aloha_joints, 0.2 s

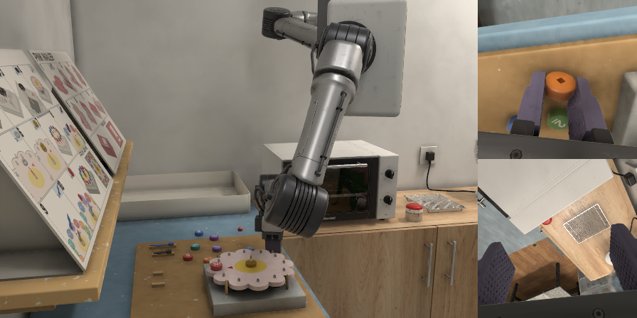R joints 108 31 72 121 72 89 26, 48 -623 488, 0 0 -100, 0 -100 0, 94. L joints 11 42 -72 123 23 -85 -99, 210 159 34, 0 0 -100, -13 99 0, 25. Torso joints 493. Base. Camera -22 1325 542, 26 -94 -21, -96 -27 -1
[0.195, 0.741, -1.253, 2.149, 0.405, -1.489, -1.728, 0.27, 1.888, 0.541, 1.253, 2.104, 1.262, 1.559, 0.454, 1.00, 0.493, 0.000, 0.000, 0.000]

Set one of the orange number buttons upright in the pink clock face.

[0.185, 0.778, -1.257, 2.246, 0.370, -1.537, -1.694, 0.17, 1.888, 0.542, 1.252, 2.104, 1.262, 1.559, 0.454, 1.00, 0.493, 0.000, 0.000, 0.000]
